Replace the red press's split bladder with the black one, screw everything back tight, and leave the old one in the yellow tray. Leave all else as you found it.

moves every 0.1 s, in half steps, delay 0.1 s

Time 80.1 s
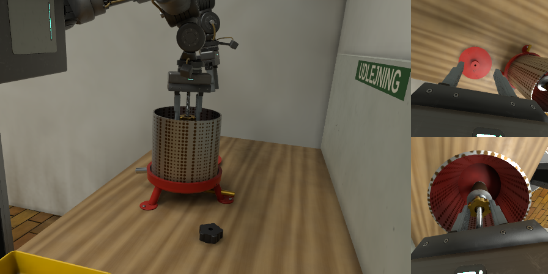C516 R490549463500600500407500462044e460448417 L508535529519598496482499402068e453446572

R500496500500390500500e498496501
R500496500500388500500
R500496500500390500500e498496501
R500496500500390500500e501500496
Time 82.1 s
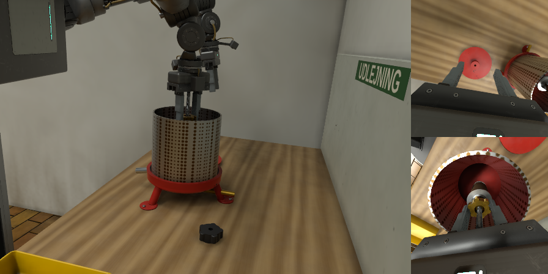C516 R490548463500600500572500569044e459447417 L509535529519598496482499402068e453446572

R498492501500500500517
hold
R497494499
hold
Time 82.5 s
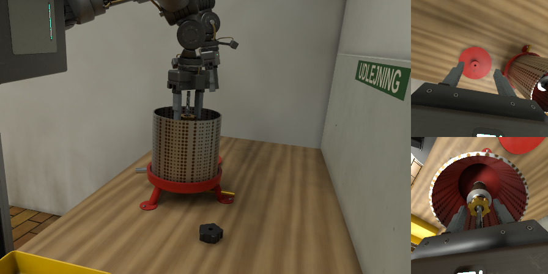C516 R490547463500600500572500569061e459446417 L508535529519598496482499402068e453446572

R499504498500524500500
R500502500500568500500
R500502500500598500500
R500500500500610500500
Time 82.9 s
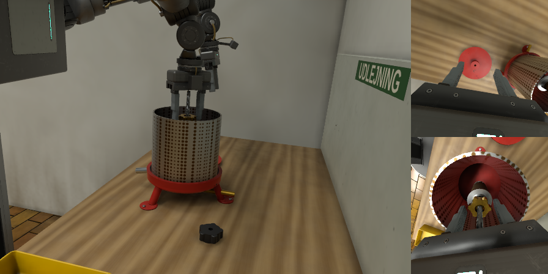C516 R490547463500600500594500534061e460450415 L508535529519598496482499402068e453446572

R500500500500610500500
R500500500500610500500
R499502498500610500500
R499500498500610500500
